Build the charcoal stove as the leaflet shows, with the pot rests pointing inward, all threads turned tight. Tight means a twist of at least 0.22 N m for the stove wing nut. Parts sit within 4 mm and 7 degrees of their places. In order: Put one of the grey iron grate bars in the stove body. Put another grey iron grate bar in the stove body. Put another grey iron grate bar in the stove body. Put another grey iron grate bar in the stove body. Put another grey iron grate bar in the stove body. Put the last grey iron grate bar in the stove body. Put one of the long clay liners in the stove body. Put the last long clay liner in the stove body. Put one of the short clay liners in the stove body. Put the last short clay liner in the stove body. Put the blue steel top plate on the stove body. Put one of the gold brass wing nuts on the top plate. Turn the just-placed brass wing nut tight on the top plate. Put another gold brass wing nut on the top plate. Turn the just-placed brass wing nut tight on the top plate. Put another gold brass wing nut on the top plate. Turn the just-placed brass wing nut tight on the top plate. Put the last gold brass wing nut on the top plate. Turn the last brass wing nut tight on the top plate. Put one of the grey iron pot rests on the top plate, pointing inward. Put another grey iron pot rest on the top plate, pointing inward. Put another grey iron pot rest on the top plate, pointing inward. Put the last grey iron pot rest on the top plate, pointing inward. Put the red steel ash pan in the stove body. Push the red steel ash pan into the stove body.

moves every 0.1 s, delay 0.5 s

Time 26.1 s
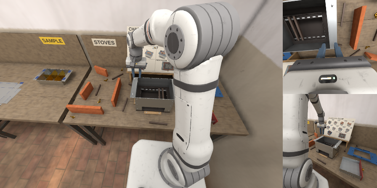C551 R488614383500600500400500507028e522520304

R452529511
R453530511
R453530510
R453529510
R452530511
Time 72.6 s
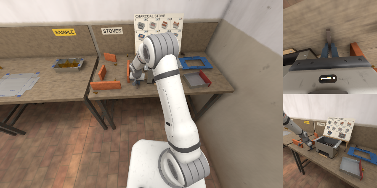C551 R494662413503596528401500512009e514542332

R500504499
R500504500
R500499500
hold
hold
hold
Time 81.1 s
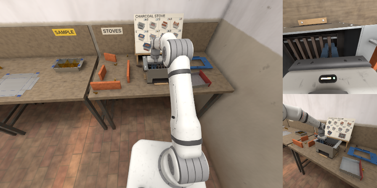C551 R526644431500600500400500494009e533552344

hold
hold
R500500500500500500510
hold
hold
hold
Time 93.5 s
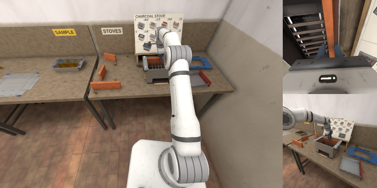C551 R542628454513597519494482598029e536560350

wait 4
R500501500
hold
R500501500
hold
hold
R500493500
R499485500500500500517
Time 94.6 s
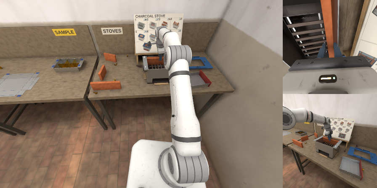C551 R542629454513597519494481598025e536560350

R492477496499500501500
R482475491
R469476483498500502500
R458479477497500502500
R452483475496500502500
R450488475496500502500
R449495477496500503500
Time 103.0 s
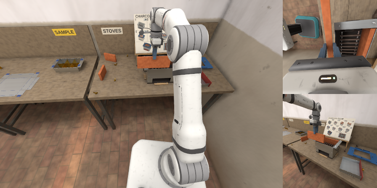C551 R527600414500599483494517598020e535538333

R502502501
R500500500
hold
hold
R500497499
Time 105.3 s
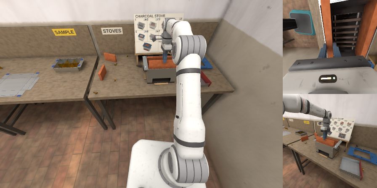C551 R543618422501598482495518598020e541547341

R500504499
R500501499
R500500499
hold
hold
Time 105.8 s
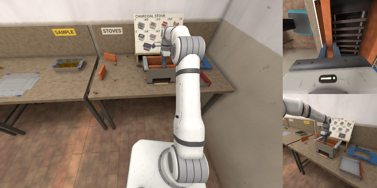C551 R543627422501598481495519598020e541548342

hold
R500498500
R500499500
R500501500501499499500
R500497500500500500500
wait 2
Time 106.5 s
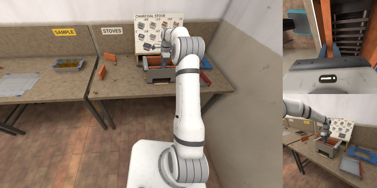C551 R543629422501598481495519598020e541549342

hold
hold
hold
R500500499501500500510
R500500499501499500505
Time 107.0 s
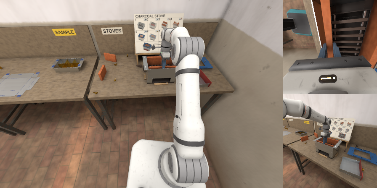C551 R543629422501598481495519598020e541549342

hold
hold
hold
hold
hold
hold
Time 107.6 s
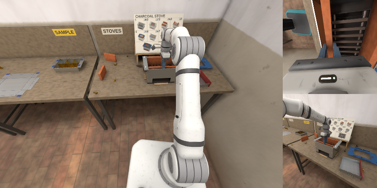C551 R543629422501598483494518598020e541548343

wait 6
R500492500
R499484499500500500517
R492477494501496500500
R483476487501492500500
R471477478502486500500
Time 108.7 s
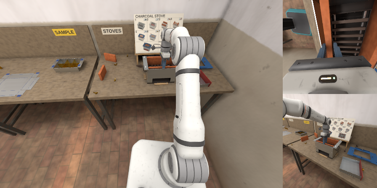C551 R543629422502598482494518598025e541548342

R463480472503480500500
R456487470504473501500
R452495472505467502500
R450504475505462504500
R449509477504461504500
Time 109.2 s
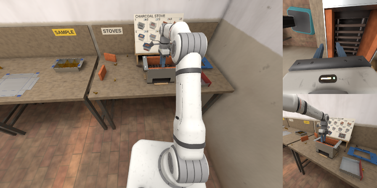C551 R537619417503599484483516597042e537541336

R448512478503464504500
R448513479503470504500
R448513479502477504500
R448514480501483503500
R447515481500489502500
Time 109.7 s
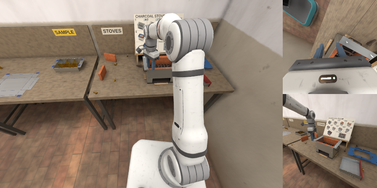C551 R512617404506600495431507572042e527529321

R448516481500493501500
R448516481500495501500
R448516482500497501500
R450515483500498501500
R454515484500498501500
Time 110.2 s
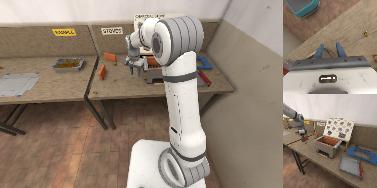C551 R485625393502600500408501540042e517527315

R466510488
R479506492
R490503496
R494502498500499500500
R497501499
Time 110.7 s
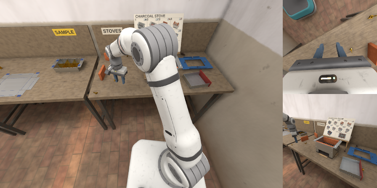C551 R459633384501600500406501534042e505532315

hold
hold
hold
B501500501
B506500511
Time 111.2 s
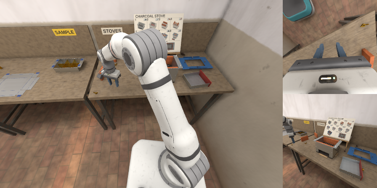C551 R453635382501600500405501533042e501534315

B516500528
B526501550
R498501500 B533502568
B536503578
B534504577
B528505565
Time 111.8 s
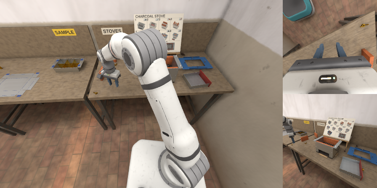C551 R453635382500600500405500533042e500534316

B517506542
B508508514
R502500501 B506510497
B512510496
R501500501 B521510495
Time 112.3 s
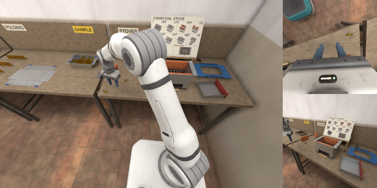C551 R452635382501600500405500533042e500534315

B529509490
B536509486
B542508484
B546507483
B549507483
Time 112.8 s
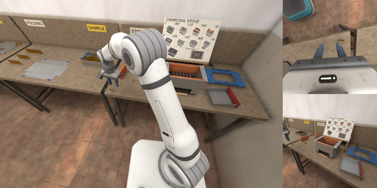C551 R453635382501600500405500533042e501534317

B551506483
B552505482
B551505482
B548504482
B545504482
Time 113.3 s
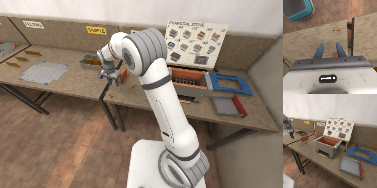C551 R453635382501600500405500533042e501534318

B540503482
B534503482
B528503482
B521502482
B512502482
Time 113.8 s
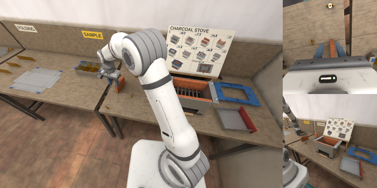C551 R453635382501600500405500533042e501534317

hold
hold
hold
hold
hold
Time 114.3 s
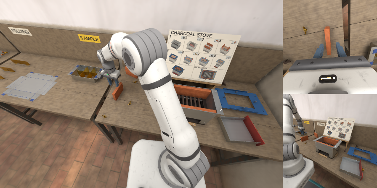C551 R453635382501600500405500533042e501534315

hold
hold
R502504498 B500500500
R504508496
R504509497
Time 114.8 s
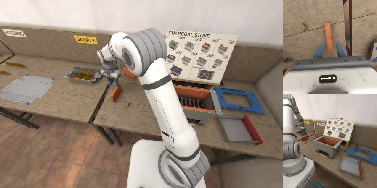C551 R453635382501600500405500533042e501534315

R502507498
R501504499
R501502499
hold
R500501500
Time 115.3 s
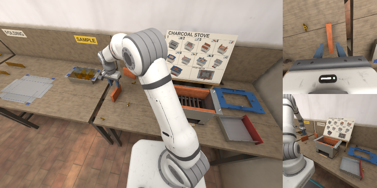C551 R454637381500600500405500533042e501534315

hold
hold
R498505500500500501500
R497511500
R497516500
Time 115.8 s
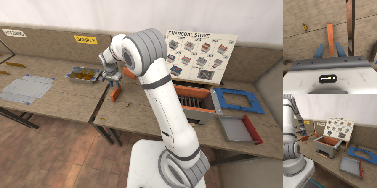C551 R454639381501600500405500533042e501534315

R498516500
R499513500
R500509500
R500505500
R500503500
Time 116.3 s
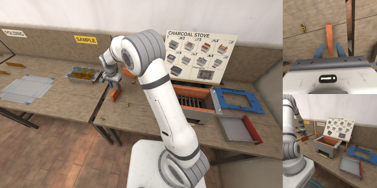C551 R453643381500600500405500533042e500535317

hold
hold
hold
R500500499499500500460
R500500500499500500460
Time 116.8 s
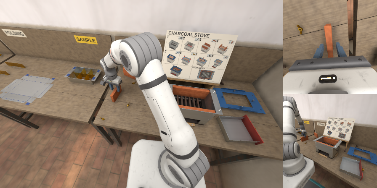C551 R453647381500600500405500533042e499537318

R500500500500500500460
R500499500500500500467
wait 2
R502494500
R504485499
R512476496501499502500
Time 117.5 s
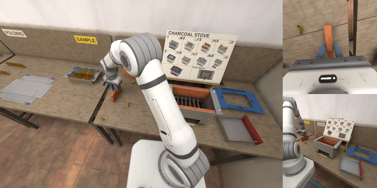C551 R453647381500600500405500533020e499537318

R525472492501498503500
R537473489501497503500
R542474488501497504500
R543474488501497504500
R543474487501497504500
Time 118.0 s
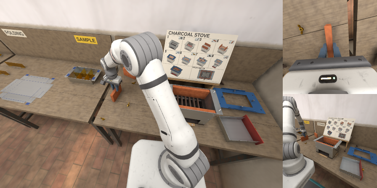C551 R454644380499600499405500532020e501534316

R543474487501497503500
R543475487501497503500
R543475488501497503500
R543475488501497503500
R543476488501498503500
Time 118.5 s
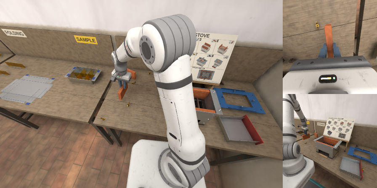C551 R473631375492600501404492527020e517521304

R544477487500498503500
R545477487500498502500
R545478487
R545479488500499501500
R546480488
